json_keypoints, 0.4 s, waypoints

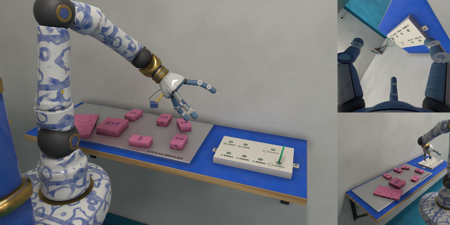R 384 -303 189, 8 -78 -62, 98 17 -9, 142, tips 0 -78 147, 68 39 147, -69 40 147. Base. Camera -530 -577 584, 85 35 -40, 38 -92 0
{"arm": {"points": [375.1, -209.3, 264.4, 304.9, -316.0, 196.4, 463.8, -289.1, 182.5], "thumb": [0.0, -78.5, 146.6], "index": [68.4, 39.3, 146.6], "middle": [-68.7, 39.5, 146.7]}, "base": [0.0, 0.0, 0.000]}

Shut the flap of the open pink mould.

{"arm": {"points": [366.6, -135.0, 275.0, 330.6, -261.9, 215.4, 435.2, -157.2, 149.4], "thumb": [0.0, -79.4, 146.5], "index": [68.9, 39.4, 146.6], "middle": [-69.1, 39.9, 146.8]}, "base": [-0.1, -0.1, 0.000]}
